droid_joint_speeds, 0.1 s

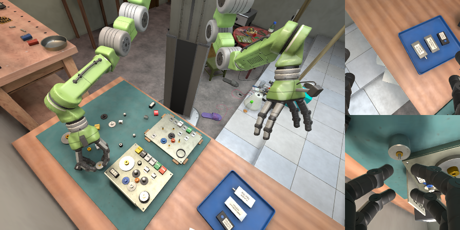R joints -2 45 23 24 51 -85 -120, 761 -68 918, 33 44 -84, -79 61 1, 21, tips 18 -18 147, 18 18 147, -18 18 146, -18 -18 147. L joints 32 -17 83 74 41 -124 135, 509 468 1120, 53 36 -77, 56 -83 0, 126, tips 18 74 147, 18 -74 147, -18 -74 147, -18 74 147. Torso joints 716. Base. Camera 886 219 1518, -58 -16 -80, -35 93 8

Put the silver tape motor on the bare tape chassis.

[0.00, 0.01, -0.01, -0.01, 0.00, 0.01, -0.01, 0.84, 0.000, 0.000, 0.000, 0.000, 0.000, 0.000, 0.000, 0.000, 0.000, 0.000, 0.000, 0.000, 0.00, 0.00, 0.00, 0.00, 0.00, 0.00, 0.00, 0.00, 0.000, 0.000, 0.000, 0.000, 0.000, 0.000, 0.000, 0.000, 0.000, 0.000, 0.000, 0.000, 0.000, 0.000, 0.000, 0.00]
